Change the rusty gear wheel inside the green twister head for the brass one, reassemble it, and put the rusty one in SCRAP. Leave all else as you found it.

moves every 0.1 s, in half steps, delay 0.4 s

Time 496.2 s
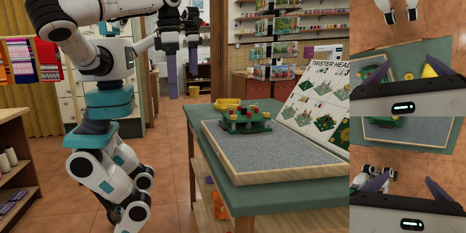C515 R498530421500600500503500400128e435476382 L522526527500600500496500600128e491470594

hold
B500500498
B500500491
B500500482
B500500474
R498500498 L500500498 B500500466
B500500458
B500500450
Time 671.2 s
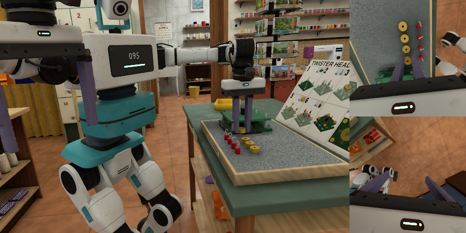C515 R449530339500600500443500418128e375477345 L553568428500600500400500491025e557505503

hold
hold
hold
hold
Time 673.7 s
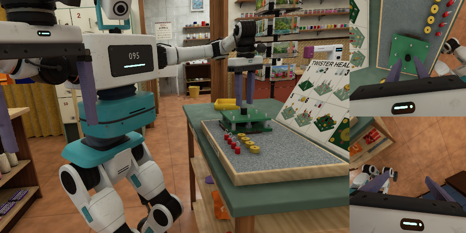C515 R449530339500600500443500418128e375477345 L564551459500600500411500454042e554500532

L500520500e497504504
L500512500e500504500
Le500502500
L500498500500500500460
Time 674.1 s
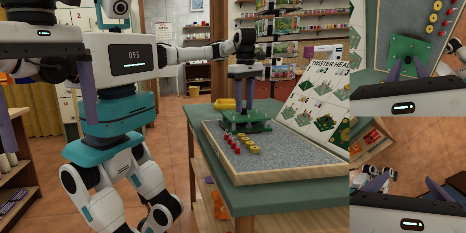C515 R449530339500600500443500418128e375476345 L564557459500600500411500454042e554502532

L500498500500500500460
L500500500500500500460
L500500500500500500470
hold
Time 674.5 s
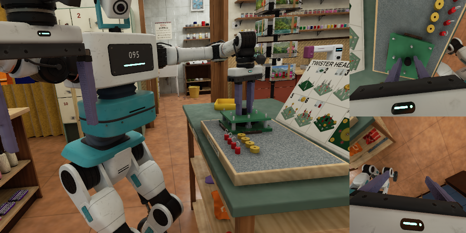C515 R449530339500600500443500418128e375476345 L564560459500600500411500454042e554502533

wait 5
L500488500
L500476500
L500464498
L501460496
L506456485
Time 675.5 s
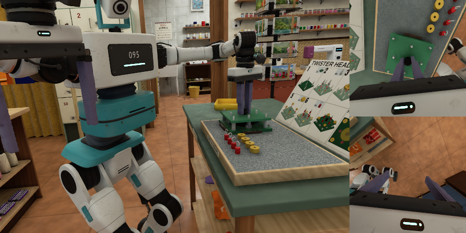C515 R449530339500600500443500418128e375476345 L564560459500600500411500454023e554502533

L513458469
L525478443
L534496418
L540506409
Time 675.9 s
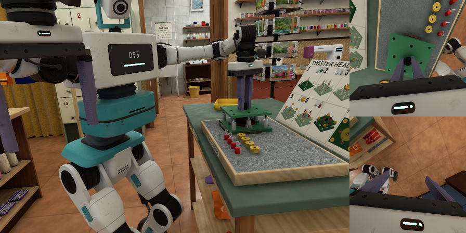C515 R449530339500600500443500418128e375476345 L564554459500600500411500454023e554500532

L540506407
L540506407
L540506407
L539512413
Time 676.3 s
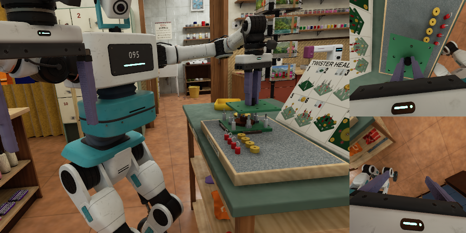C515 R449530339500600500443500418128e375476345 L569549447499600501411500454023e557498519

L536518422
L523526451
L509528479
L503518496
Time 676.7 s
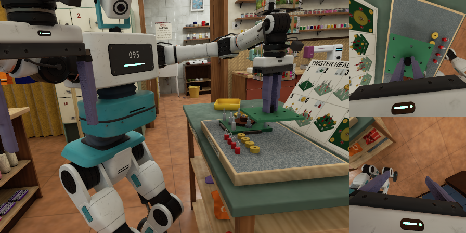C515 R449530339500600500443500418128e375476345 L578551427499600501411500454023e557498497

hold
hold
hold
L502512502
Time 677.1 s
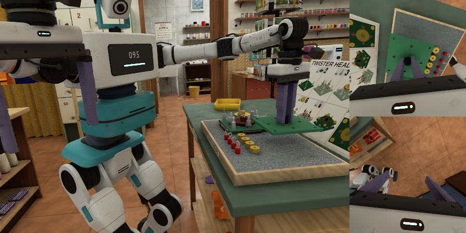C515 R449530339500600500443500418128e375476345 L583557416500600501411500454023e554499484

L500530502
L500546502
L500550500
L500540500
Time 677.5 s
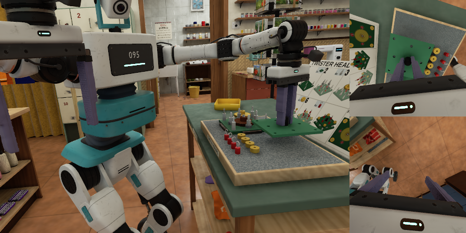C515 R449530339500600500443500418128e375476345 L583558416500600500411500454023e554499484

L500526500498500500521
hold
L498500502500500500500
L498500500
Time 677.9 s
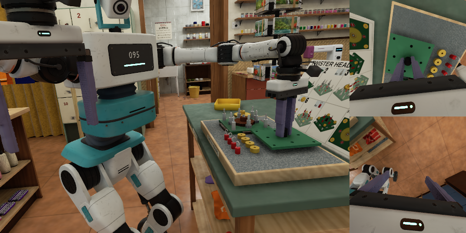C515 R449530339500600500443500418128e375476345 L583568416500600501411500454023e554504485

hold
hold
hold
hold
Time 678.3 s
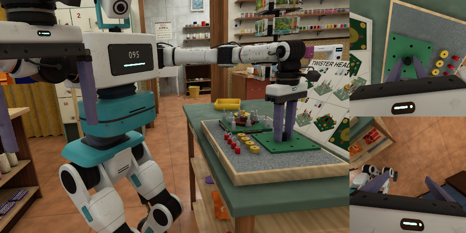C515 R449530339500600500443500418128e375476345 L583570416500600500411500454038e554506486

L500486500
L500470502
L497444508
L491430521
L479442545
L469468572e514486583
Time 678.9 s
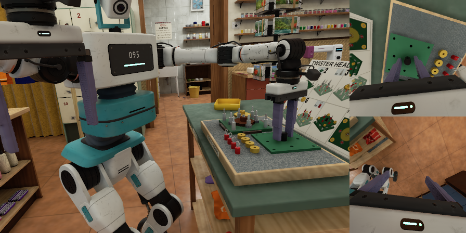C515 R449530339500600500443500418128e375476345 L583568416500600500411500454044e554505485

L465488586e512492599
L463498590e506500600
L461502589e501508593
L458508591e492510594
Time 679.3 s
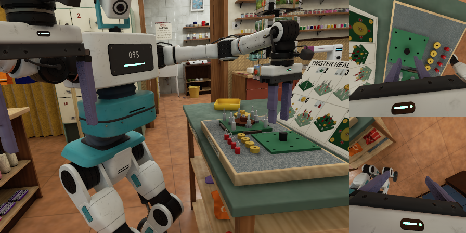C515 R449530339500600500443500418128e375476345 L580557421500600500411500454044e556500492

L461506587
L464504582
L473500561
L482504540
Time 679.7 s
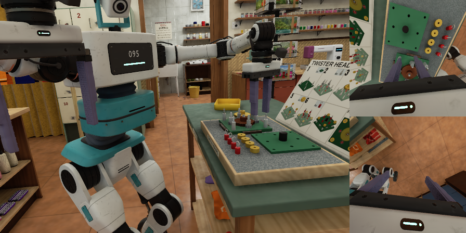C515 R449530339500600500443500418128e375476345 L572555443501600499411501454044e557500513

L491504519
hold
hold
hold
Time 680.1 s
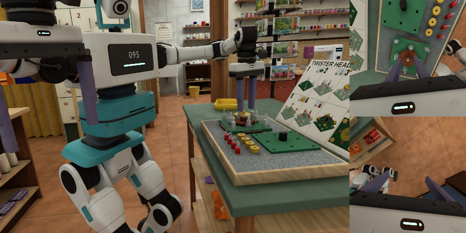C515 R449530339500600500443500418128e375476345 L565556458501600499411500454044e554501531

L500510500
L500524500
L500538500
L500544500
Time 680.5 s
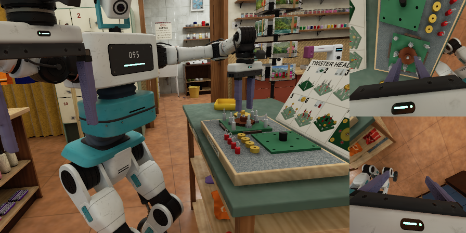C515 R449530339500600500443500418128e375476345 L564556459500600500411500454044e554501533

L500536500
L500526500
L500512500
hold
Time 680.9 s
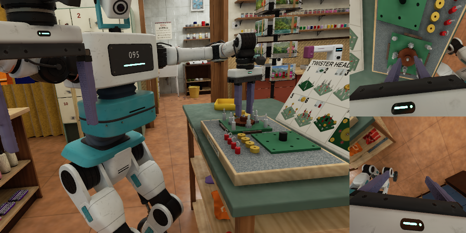C515 R449530339500600500443500418128e375476345 L564561459500600500411500454044e554503533

hold
L500500500500500500460
L500500500500500500460
L500500500500500500460
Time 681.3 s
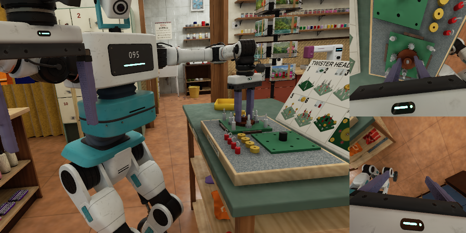C515 R449530339500600500443500418128e375476345 L564567459500600500411500454044e553505533

hold
L500500500500500500460
hold
hold
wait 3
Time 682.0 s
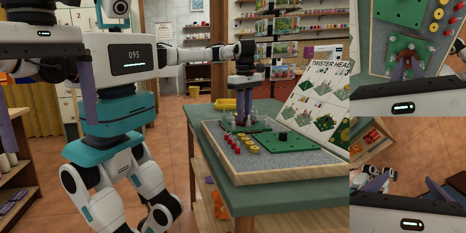C515 R449530339500600500443500418128e375476345 L564567459500600500411500454025e553505533

L500484500
L500466500
L500448498
L500438498
L500434500
L501440508
L502456541
L505474578
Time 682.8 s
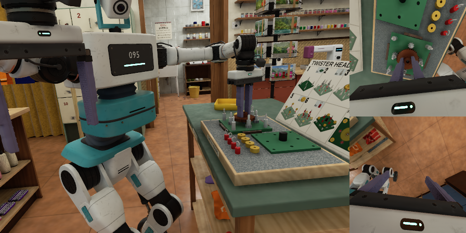C515 R449530339500600500443500418128e375476345 L564561459500600500411500454025e554503533

L508488598
L507498606
L506502608
L506502608
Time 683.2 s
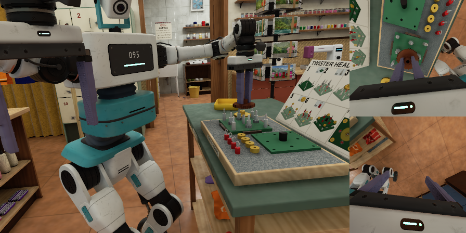C515 R449530339500600500443500418128e375476345 L565549463500600500411500454025e553499535

L506502608
L506500608
L507500606
L507500606
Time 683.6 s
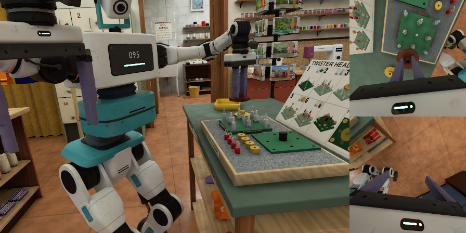C515 R449530339500600500443500418128e375476345 L566548486500600500411500454025e542500554

L506502608
Re500500500 L506502608e436508537
L507500606e443512530
L507500606
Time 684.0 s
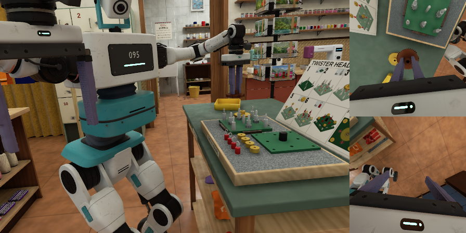C515 R449530339500600500443500418128e375476345 L568549509500600500411500454025e527501570

L506502608
L508502608
L509504606
L507512602
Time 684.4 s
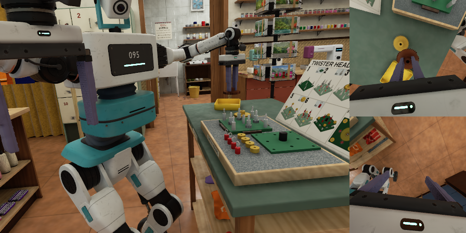C515 R449530339500600500443500418128e375477345 L570550533500600500411500454025e513503578

L504538583
L503560559
L502558531
L501542508
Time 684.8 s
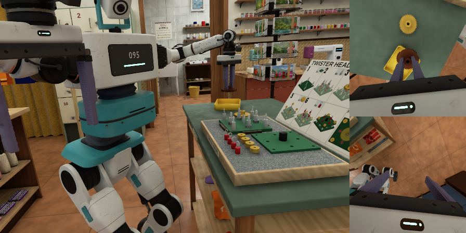C515 R449530339500600500443500418128e375477345 L571551557500600500411500454025e503503582

L500520498
L500504498
hold
hold
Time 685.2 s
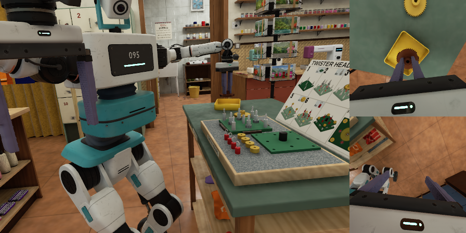C515 R449530339500600500443500418128e375477345 L572562571500600500411500454025e499502583

hold
hold
hold
L500496498
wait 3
L506506511
L514520518
L510538514
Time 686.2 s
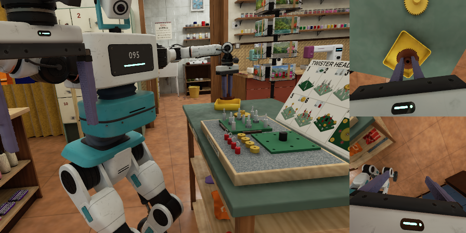C515 R449530339500600500443500418128e375477345 L572565570500600500411500454025e498502583

L503550505
L500542500
L498528500500500500519
L498512500
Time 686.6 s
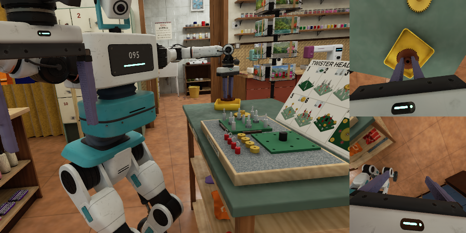C515 R449530339500600500443500418128e375477345 L574569573500600500411500454025e500502583

hold
hold
hold
hold
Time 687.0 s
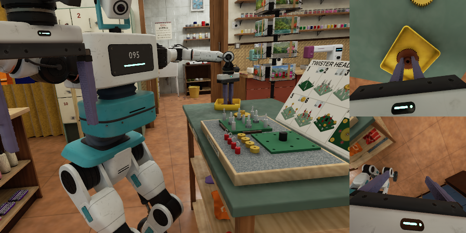C515 R449530339500600500443500418128e375477345 L574577573500600500411500454026e500502583

L500484500
L500464500
L500434498e500500500
L501414492e504504499
L505416468
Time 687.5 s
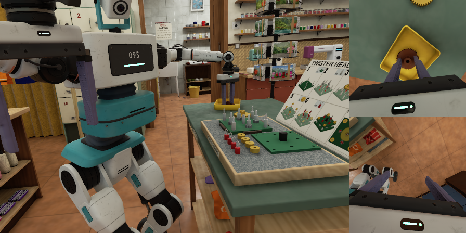C515 R449530339500600500443500418128e375477345 L574577573500600500411500454044e500502583

L507432438
L510462415
L513486401
L513498395
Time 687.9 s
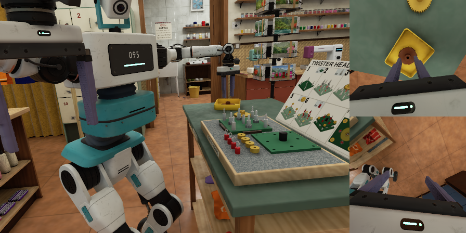C515 R449530339500600500443500418128e375476345 L574564572500600500411500454044e500502583

L511502395
L511502395
L513506397
L511530413
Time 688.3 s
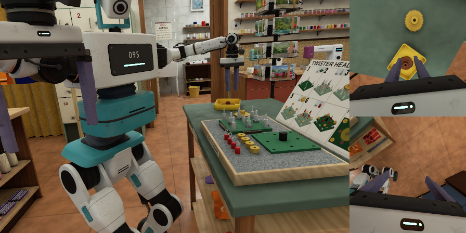C515 R449530339500600500443500418128e375476345 L576554555500600501411500454044e507501581

L508554432
L504556462
L502542486
L500522498
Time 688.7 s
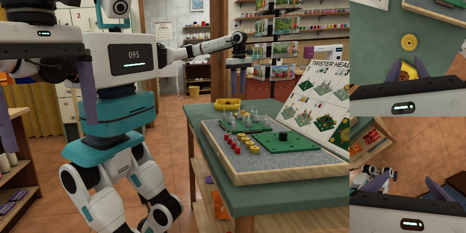C515 R449530339500600500443500418128e375476345 L579555532500600501411500454044e519501575

hold
hold
hold
hold
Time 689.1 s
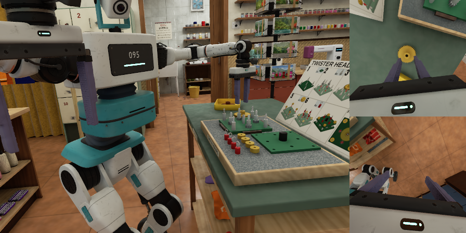C515 R449530339500600500443500418128e375476345 L580566523500600501411500454044e524502572

L502512498
L504526499
L506542499
L506548499
L502542498
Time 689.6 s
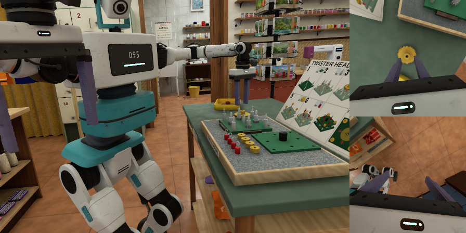C515 R449530339500600500443500418128e375476345 L580566523500600500411500454044e524502572

L500526500
L500512500
hold
hold
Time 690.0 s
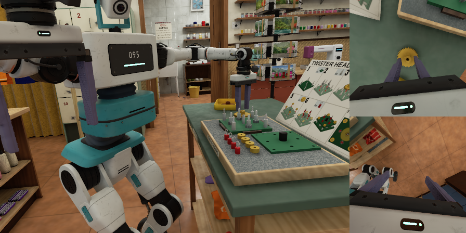C515 R449530339500600500443500418128e375476345 L581575522500600500411500454044e525502571

L500500500500500500460
L500500500500500500460
L500500500500500500460
hold
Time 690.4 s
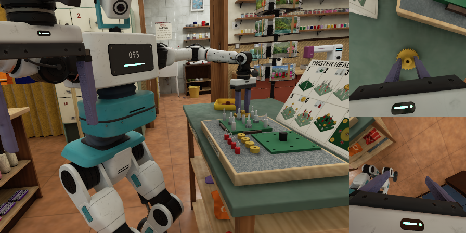C515 R449530339500600500443500418128e375476345 L581578522500600500411500454044e525502571

L500500500500500500471
hold
hold
hold
hold
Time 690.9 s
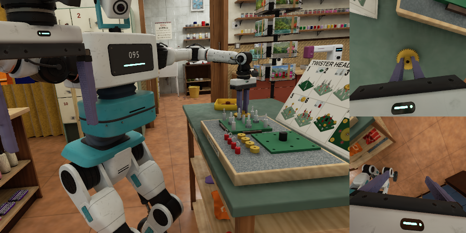C515 R449530339500600500443500418128e375476345 L581578522500600500411500454026e525502571

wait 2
L500484500
L500462500
L502430500
L501404496
L496398483
L491406466
L483436437
L477468412
